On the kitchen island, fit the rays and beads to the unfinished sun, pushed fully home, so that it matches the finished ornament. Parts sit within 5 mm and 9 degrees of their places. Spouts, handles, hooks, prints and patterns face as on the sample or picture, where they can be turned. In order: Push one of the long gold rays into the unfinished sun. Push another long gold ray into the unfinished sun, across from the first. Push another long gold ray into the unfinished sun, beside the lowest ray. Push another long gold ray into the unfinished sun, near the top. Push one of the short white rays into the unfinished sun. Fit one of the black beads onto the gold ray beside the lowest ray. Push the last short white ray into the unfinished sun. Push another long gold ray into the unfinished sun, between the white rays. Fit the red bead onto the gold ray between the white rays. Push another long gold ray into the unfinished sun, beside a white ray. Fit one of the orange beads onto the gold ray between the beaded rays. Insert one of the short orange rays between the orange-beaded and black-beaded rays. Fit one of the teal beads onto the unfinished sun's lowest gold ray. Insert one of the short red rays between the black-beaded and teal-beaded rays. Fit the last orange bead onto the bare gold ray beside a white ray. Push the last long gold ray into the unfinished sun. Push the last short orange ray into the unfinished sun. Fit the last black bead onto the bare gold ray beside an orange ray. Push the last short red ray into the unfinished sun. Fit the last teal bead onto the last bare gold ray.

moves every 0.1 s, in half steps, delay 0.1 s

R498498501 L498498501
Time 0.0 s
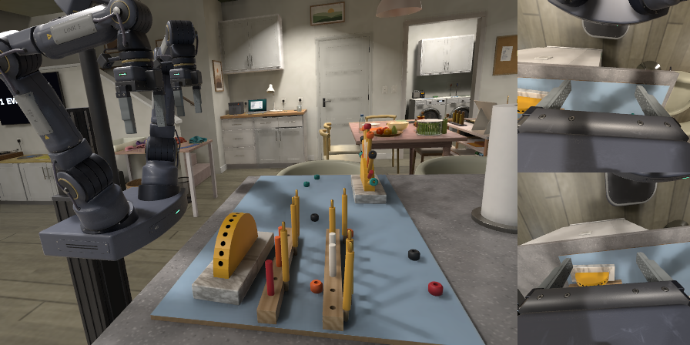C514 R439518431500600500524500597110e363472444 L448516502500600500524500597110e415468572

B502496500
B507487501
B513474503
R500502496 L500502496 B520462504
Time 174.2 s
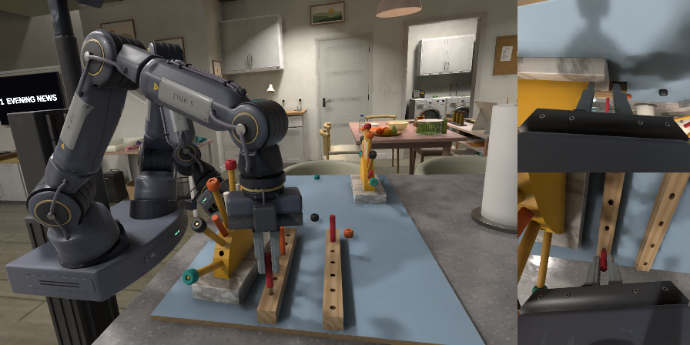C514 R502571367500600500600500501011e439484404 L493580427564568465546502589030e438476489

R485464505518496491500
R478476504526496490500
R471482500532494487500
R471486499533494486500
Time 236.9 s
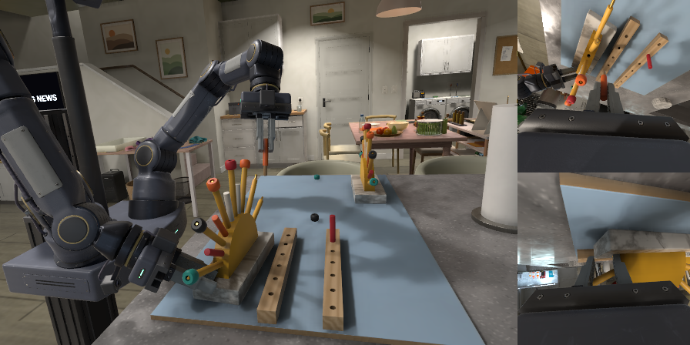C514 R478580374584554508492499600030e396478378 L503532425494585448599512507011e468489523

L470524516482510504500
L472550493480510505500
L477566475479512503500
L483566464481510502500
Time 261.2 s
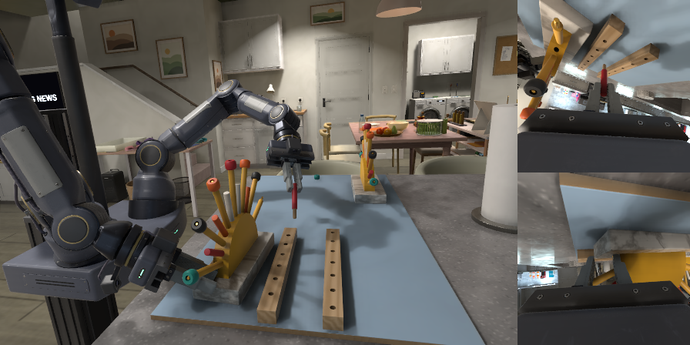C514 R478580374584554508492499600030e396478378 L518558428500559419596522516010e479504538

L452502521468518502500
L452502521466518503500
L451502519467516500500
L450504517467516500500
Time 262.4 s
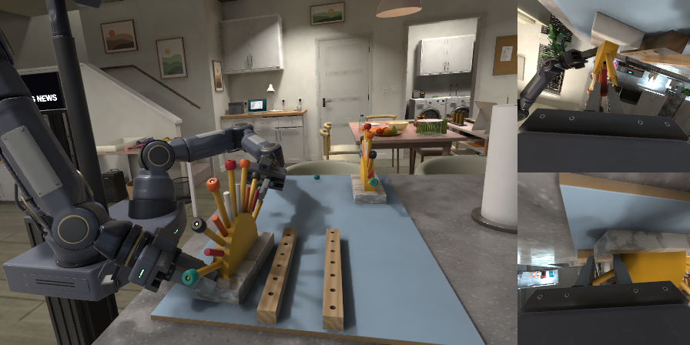C514 R478580374584554508492499600030e396478378 L497561432479518404596522483010e483543562

L500500500
hold
L500502496
L500504491
L498506490
L498506490
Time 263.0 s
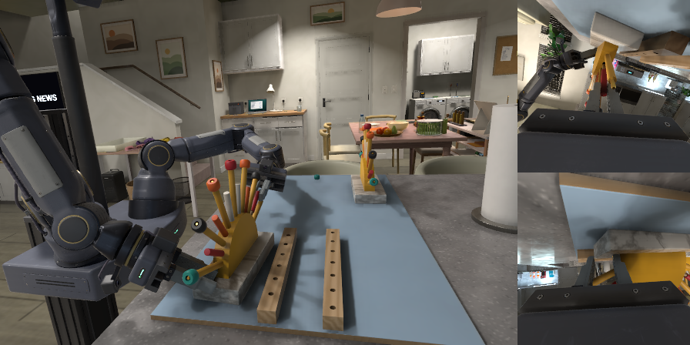C514 R478580374584554507492499600030e396478378 L497562431479518404596522483010e483543561

L498506490
L498504490
L497506488
L495508485
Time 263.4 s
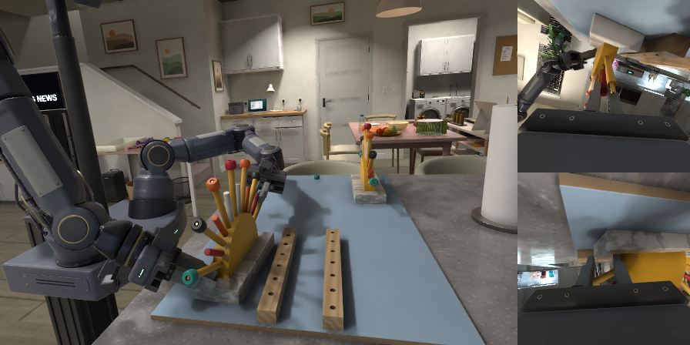C514 R478580374584554507492499600030e396478378 L496563430479518404596522483010e484544560

L493510481
L491512477
L492516473
L491516471
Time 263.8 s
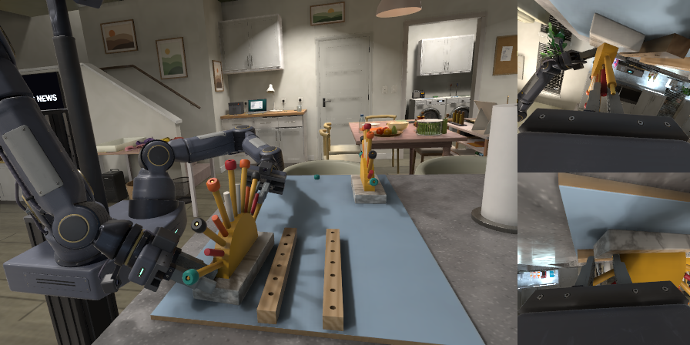C514 R478580374584554507492499600030e396478378 L496563430479517404596522483010e484545560

L490516469
L490516469
L490516469
L490516469
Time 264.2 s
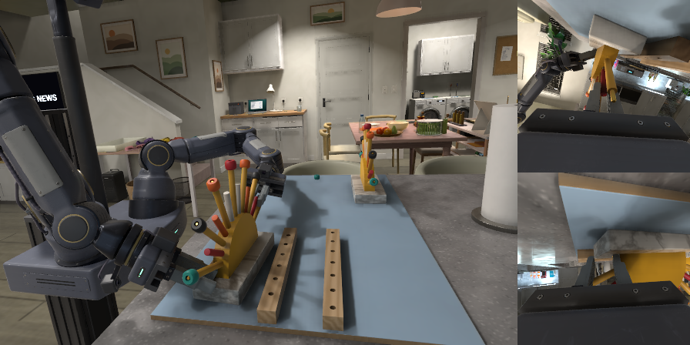C514 R478580374584554507492499600030e396478378 L496564428479517404596522483010e485546558

L489516468
L489516468
L490516469
L490516469
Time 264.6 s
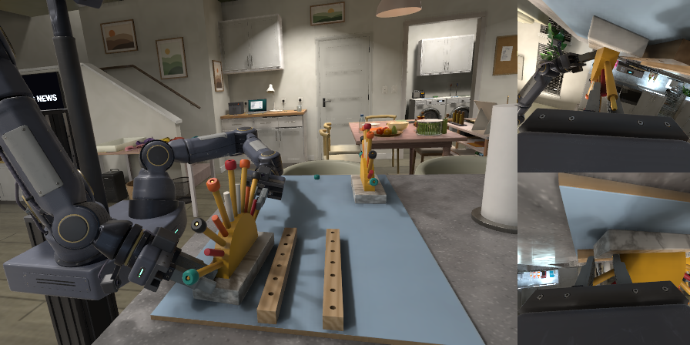C514 R478580374584554507492499600030e396478378 L495565426479517404596522483011e486546556

L490516465
L500500496500500500500
L500500496502500499500
hold
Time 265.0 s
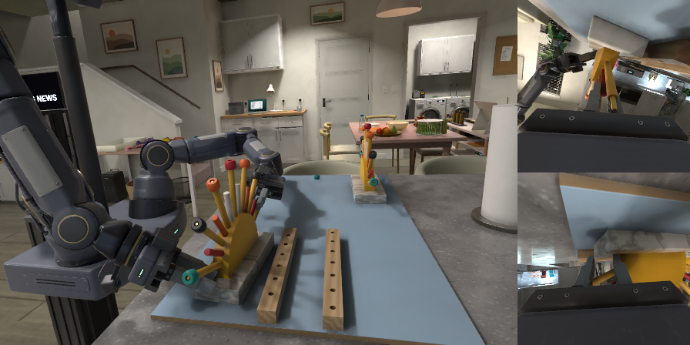C514 R478580373584554507492499600031e396478378 L495565426479517404596522483010e486547556

hold
hold
hold
L499498498
L500496504
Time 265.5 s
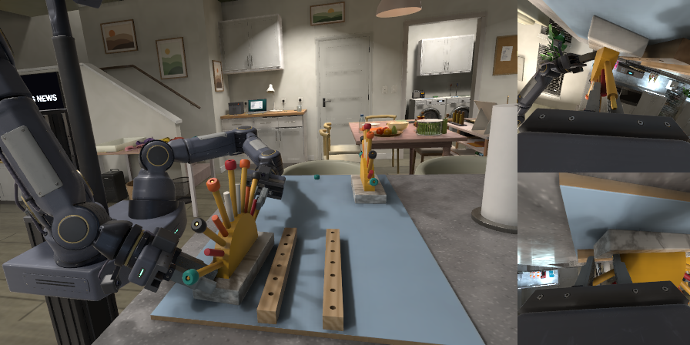C514 R478580374584554507492499600030e396478378 L495565426479518404596522483010e486546556

L500494504
hold
hold
hold
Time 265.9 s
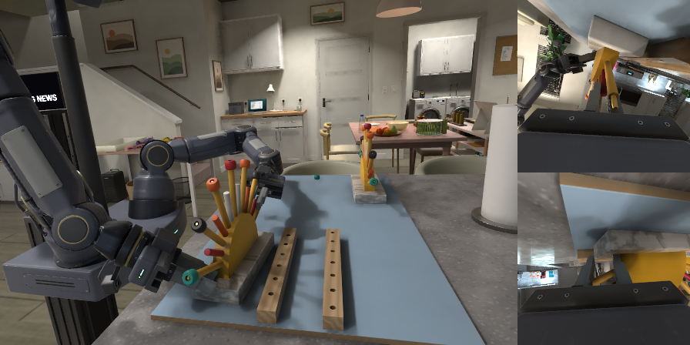C514 R478580374584554508492499600030e396478378 L495565426479519404596522484010e486545557

L498500501500500500500
hold
hold
hold
L500500500
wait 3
L500498500500500500527
L502496504
L503496505
L501496506498500501500
